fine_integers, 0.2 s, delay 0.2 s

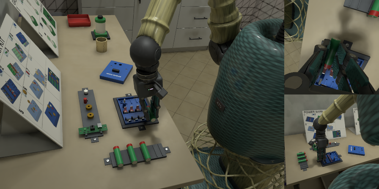R 494 14 63, -17 2 -98, 98 0 -17, 17. Camera 743 566 609, -28 -73 -62, -95 29 9
49432,1381,6331,-21249,-21182,1638,1723

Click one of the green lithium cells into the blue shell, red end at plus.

49042,-3331,5278,-20838,-20915,2404,0
